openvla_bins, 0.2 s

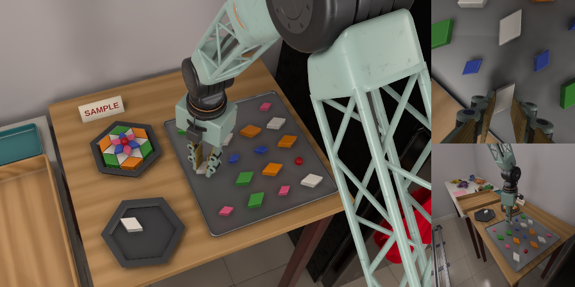R -30 56 1184, -4 59 81, 86 43 -28, 27. Camera 1026, 4 -59 -81

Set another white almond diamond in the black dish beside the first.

128 127 127 128 128 128 36
